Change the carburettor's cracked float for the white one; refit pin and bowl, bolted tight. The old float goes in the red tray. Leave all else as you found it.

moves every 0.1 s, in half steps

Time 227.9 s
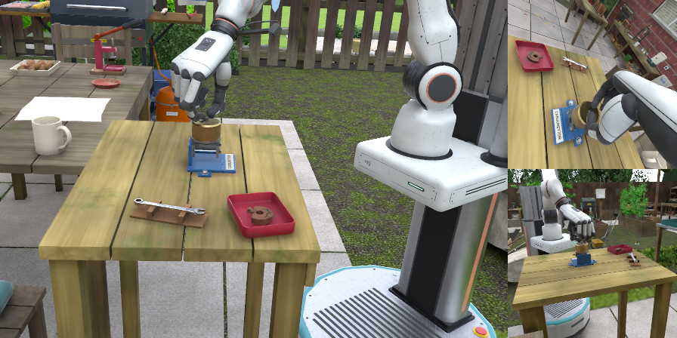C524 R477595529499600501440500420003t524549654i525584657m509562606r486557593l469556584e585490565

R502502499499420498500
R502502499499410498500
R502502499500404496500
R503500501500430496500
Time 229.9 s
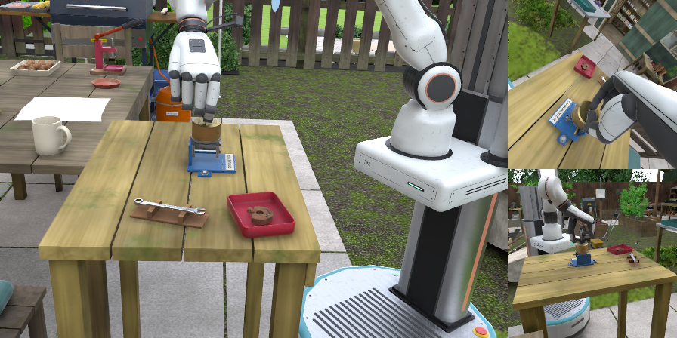C524 R477595528500600500515500401000t525553654i526578657m509562599r486557588l470556579e565500565

R503498505500590500500m500500496r500501497l500501497
R503498505501592502500t501503499i501496498m500501497r500501497l500501497
R502500504499586503500t501504498m500501496r500501497l500501497
R504498503500574504500i501495497m500501496r499501497l500501497
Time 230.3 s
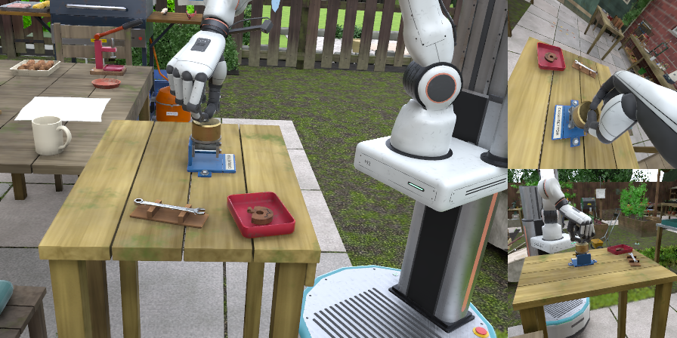C524 R476595529502600500451501413000t525553654i527578657m510562594r486558584l470558575e582491565

R505498502500560504500t501505498i501494497m500501496r499501497
R505500502501552502500r499501497l500501498
R504500503501550502500m500501498r500502498
R505500502501546502500
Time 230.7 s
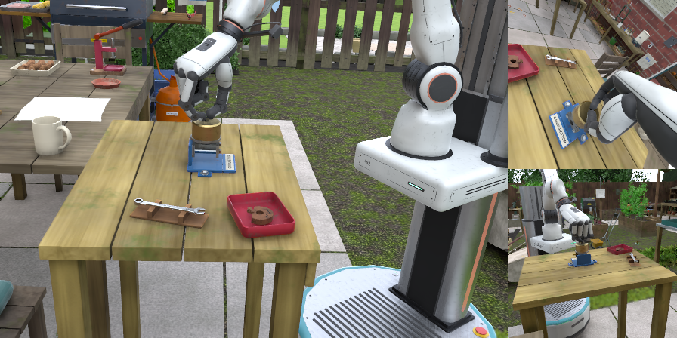C524 R477595529501600500419501441000t525553654i527578657m510564590r486559580l469559573e593488564

R505500502501538502500
R504500500503536501500
R504500500503534501500
R504500500501534502500
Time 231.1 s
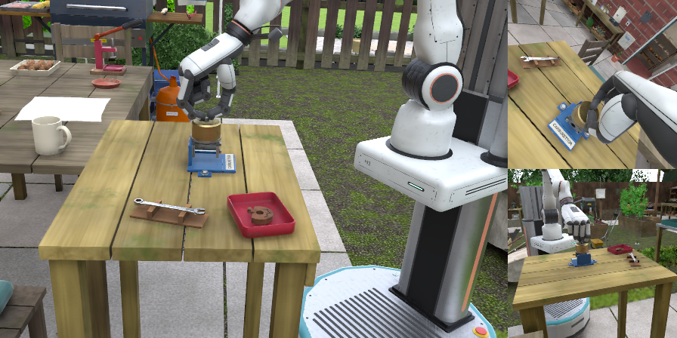C524 R477595530500600500406500466000t525553654i527578657m510564589r486560580l469559573e598487564

R504500500500532500500
R504500500502532499500
R504500500502536499500
R504500500503536501500
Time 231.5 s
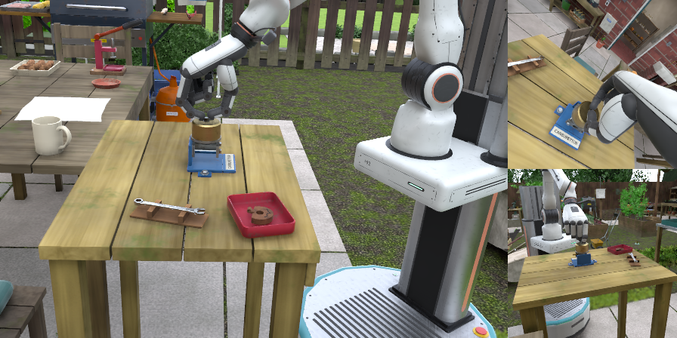C524 R477595530501600499400500491000t525553654i527578657m510564589r486560580l469559573e599486563

R504500500503538501500
R504500500502538499500
R504500500500538500500
R504500498502544499500
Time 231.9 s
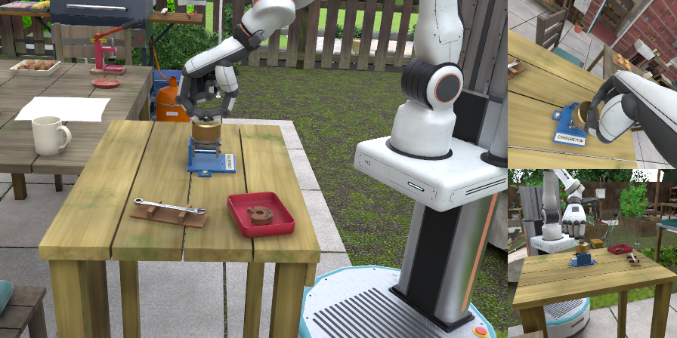C524 R477595530501600499401501516000t525553654i527578657m510564589r486560580l469559573e598487561

R504500498502564499500
R504500498503582501500
R504500498503590501500
R504500498502596499500
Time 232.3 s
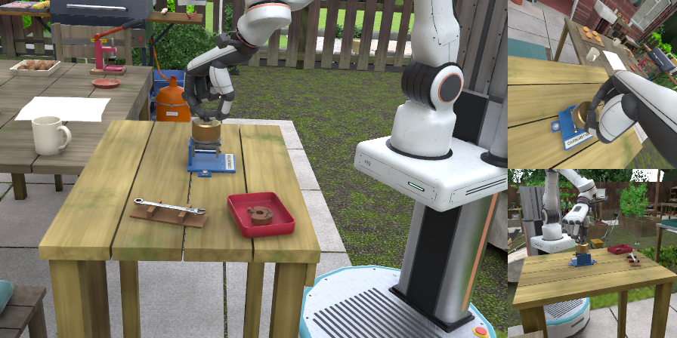C524 R478595530499600499428500569000t525553654i527578657m510564589r486560580l469559573e590489554

R504500498501598497500
R503500496501598497500
R503500496501602497500
R503502496501602497500
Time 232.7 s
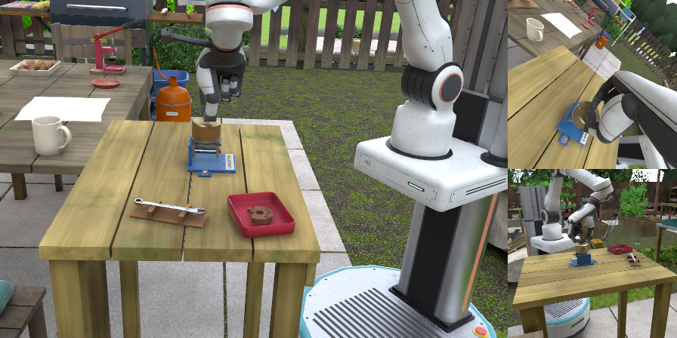C524 R478595529499600499485500599000t525553655i527578657m510564589r486560580l469559573e572499544

R501502497501604497500
R501502497501606497500
R501502497499598498500
R501502497497562499500
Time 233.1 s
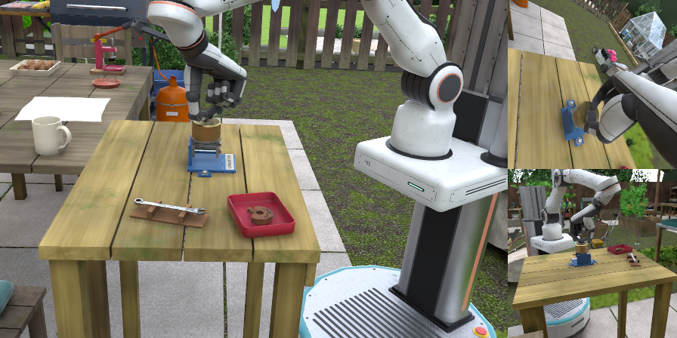C524 R478595529499600501566500575000t525553655i527578657m510564589r486560580l469559573e554514541

hold
R502502499499502498500
hold
hold
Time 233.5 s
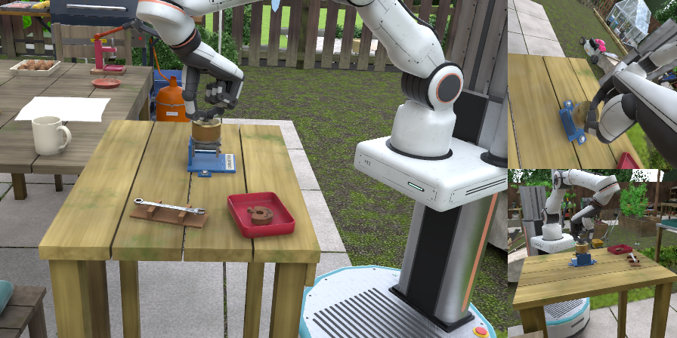C524 R478595528500600501573500569000t525553654i527578657m510564589r486560580l469559573e552516541

R501498502500500500500
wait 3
Rt501504498i501495497r500501499
Rt500502499i500498499
Rt500499500i500501500r500499500
Rr500499500
Rt500498500i500502500
Rt500496500i499506500m500499504r500499502l500499502
Rt500497500m500498509l501496504
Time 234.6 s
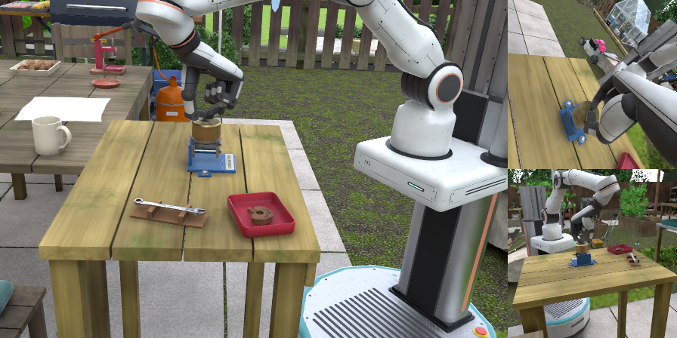C524 R478595529500600501573500569000t525551654i526580657m510564590r486560580l469559573e552516541

Rm500497511r500498508l501497507
R503500501500498500500m499499510r500499506l501499504
R503500501500464500500m499500507l501500503
R502500504499422498500m500500503r500500503l501500502
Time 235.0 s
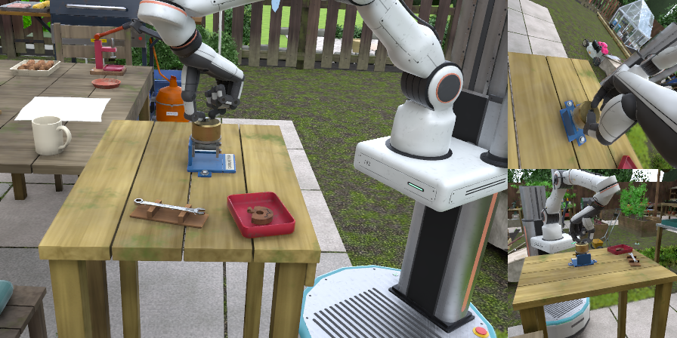C524 R478595529500600501564499576003t525549654i526584657m509561603r486558587l469556579e554514541

R504498503500400500500m500501502l500500502
R502496504501396502500m500501502r500500503l500500502
R501494502501396502500r500500503l500500502
R501496502499398503500l501500502
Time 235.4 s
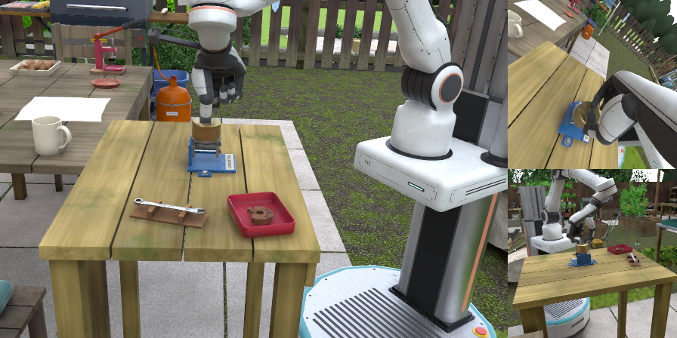C524 R478595529501600500494500600003t525549654i526585657m509562605r486558591l469556582e571500543

R502496504499400503500r499500503l501500503
R502496504501404502500r500499502
R499496503501404502500
R501498502498406501500
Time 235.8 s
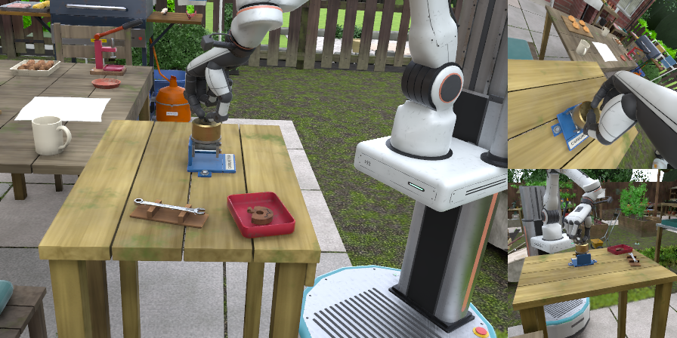C524 R478595529501600501434500575003t525549655i526585657m509562605r486557594l470556584e588490554

R501498502496406502500
R502496504497424504500
R500496504497446504500
R499498503498460501500
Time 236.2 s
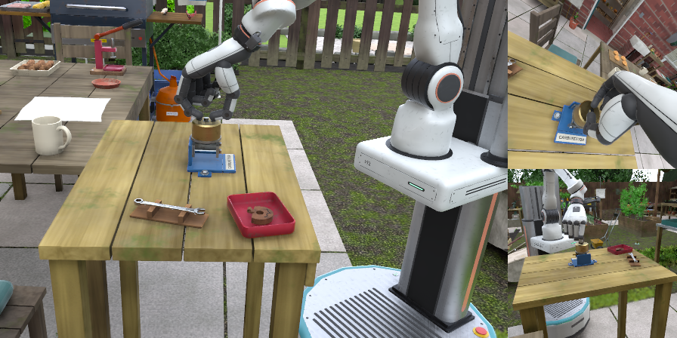C524 R478595529501600501402501518003t525549654i526585657m509562605r486557594l470556584e598487561

R499498503498464501500
R501498502498464501500
R501498502498462501500
R498498501498464501500
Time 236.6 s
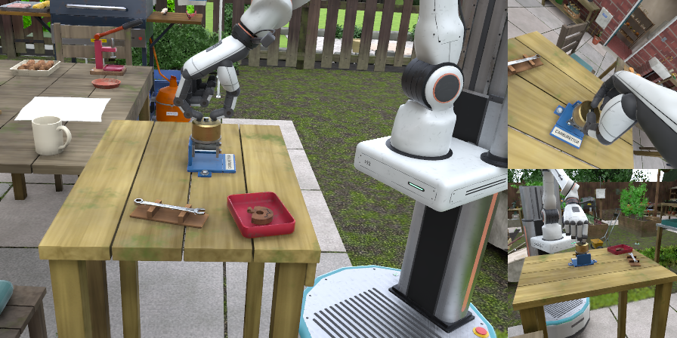C524 R478595529501600501401501489003t525549654i526585657m509562605r486557594l470556584e599486563

R498498501498468501500
R501498502497468499500
R501498502497468499500
R500498500498466501500
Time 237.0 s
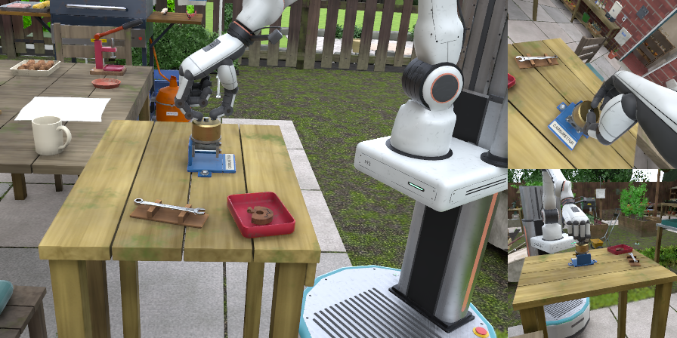C524 R477595530500600501406501465003t525549654i526585657m509562605r486557594l470556584e598487564

R500500500498466501500
R500500500497464499500
R500498500497458499500
R500498500497452499500
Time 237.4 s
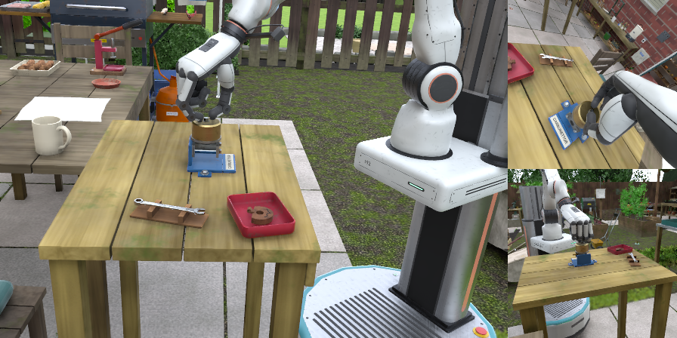C524 R477595529500600501420501440003t525549654i526585657m509562605r486557594l470556584e593488564

R500498500497450499500
R500500500499448498500
R502500499499436498500
R502500499499422498500
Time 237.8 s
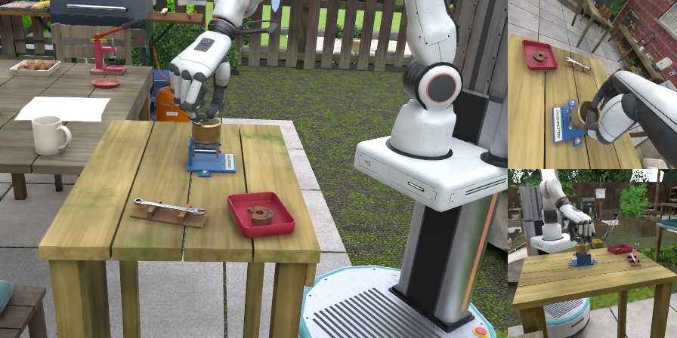C524 R477595529499600501446501416003t525549654i526585657m509562605r486557594l470556584e583491565

R502500499499412498500
R502500499498408496500
R502502499500416496500
R503502501500452496500
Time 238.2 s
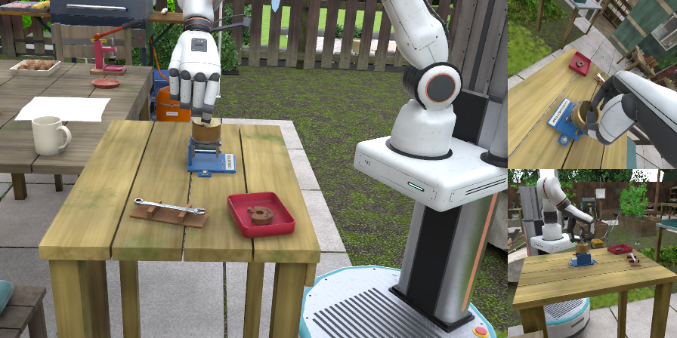C524 R476595528498600500517500401003t525549654i526585657m509562605r486557594l470556584e565500565

R503500501500486496500
hold
hold
hold
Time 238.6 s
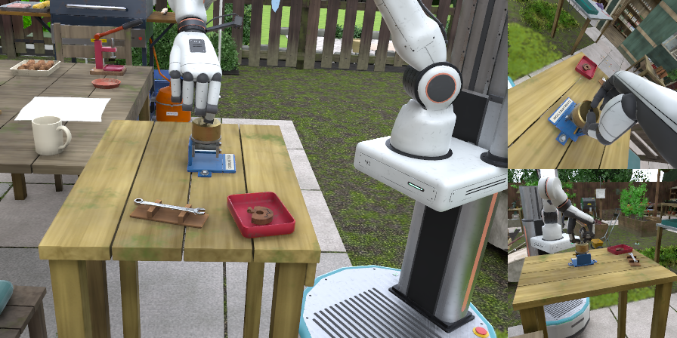C524 R477595528500600500523500403003t525549654i526585657m509562605r486557594l470556584e563502565

Rt500501500i500499500
Rt499505500i500495500
hold
Rt500504500i501495500
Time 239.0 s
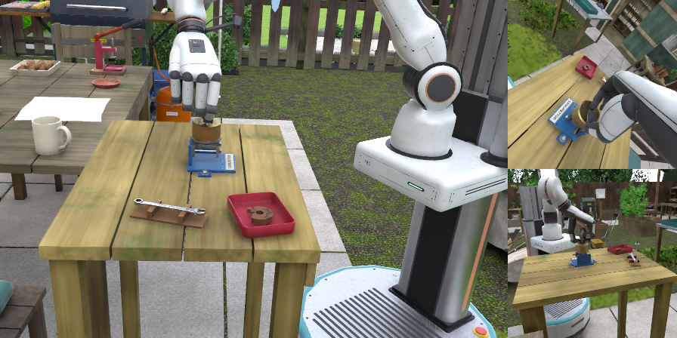C524 R477596528500600500523500403000t524553655i526581657m509562605r486557594l470556584e563502565

Rt501499500i501495500
Ri500495500
Rt500501499i500498498
Rt500503498i500497497m500500497r499501497l500500498
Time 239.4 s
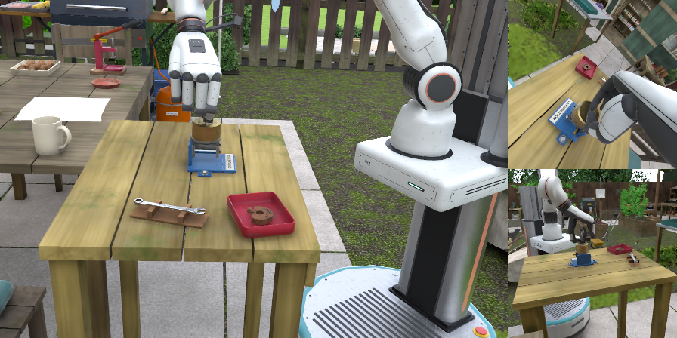C524 R477595528500600500523500403000t525552654i526578657m509562605r486557594l470556584e563502565

Rm500500495r500500496l500500496
Rt501504499i501496499r500500496
Rm500500495r500500496l501501496
R504498503500528500500t501505499i501495498m500500496r500500496l501501496
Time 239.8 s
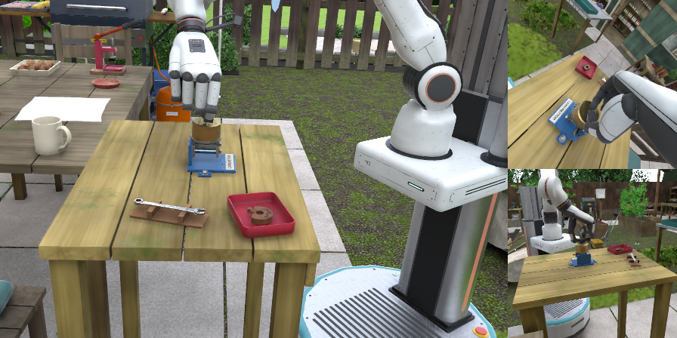C524 R477595528500600500520500402000t525553654i527578657m509562599r486557588l470556579e563502565

R502500504500570500500m500500496r500501496
R502500504500592500500t501506498i501494497m500500496r500501496l500501497
R505498504501592502500t501507497m500500496r500501496l500501497
R504498503501582502500i501493497m500500496l500501497
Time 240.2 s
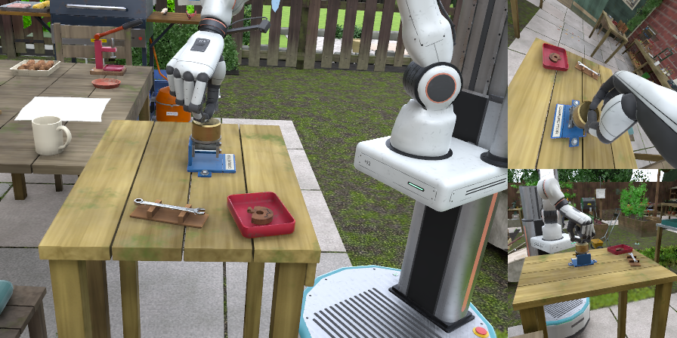C524 R477595529502600501464501407000t524553655i527578657m509562595r486558584l470558576e578493566

R504498503500550504500t502508496i501492496m500501496r499501497l500501497
R503500501500518504500m500501497r499502498l500501498
R503500501m500501497r499502498
Ri501493496m500501498r500502498l500501499
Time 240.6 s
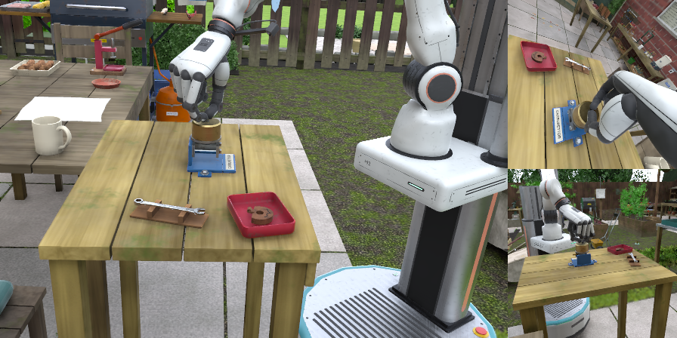C524 R477595529500600500444500417000t524553654i526578657m509564590r486560581l469559573e585490565

Rt501506497i501494497r500501499
Rt500502499i500498499m500500501r500499500
Rt500499500i500501500r500499501l500499501
Rt500498500
Rt500497500i500502500
Rt500497500i500503500
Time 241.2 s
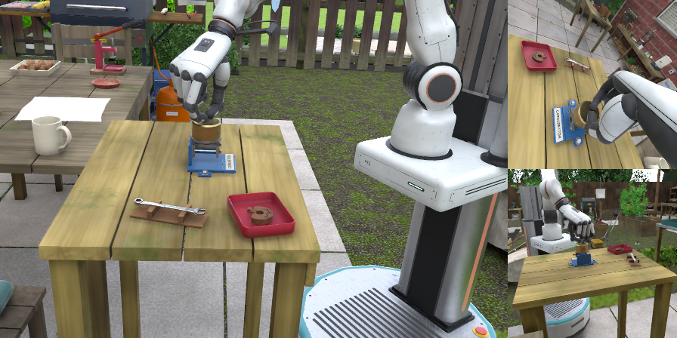C524 R477596529500600500444500417000t524551654i526580657m509564590r486559581l468559573e585490565

Rt500494500i499508500m500499502r500499502l501499502
Rt500490501i498512500m500499508r500499506l502498504
Rt500486501i498515500m500500508r500499505l501499503
Rt498483505i498516502m500500509l501498508
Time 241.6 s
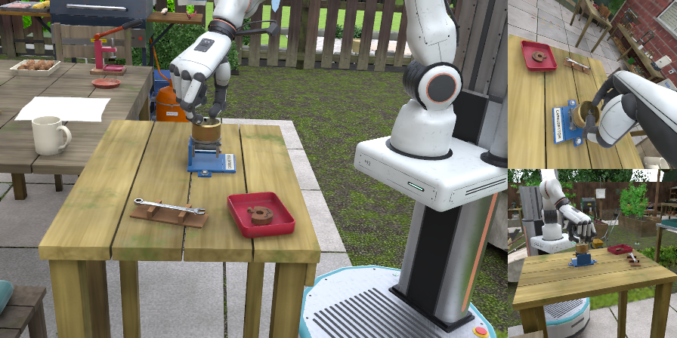C524 R477596529500600500444500417019t524539655i524595657m509563598r486558586l469557577e585490565

Rt495484513i497515510m499499507r500500503
Rt497491509m499499506
Rr500500503l500500503
Rt500491503m500500502r500500503
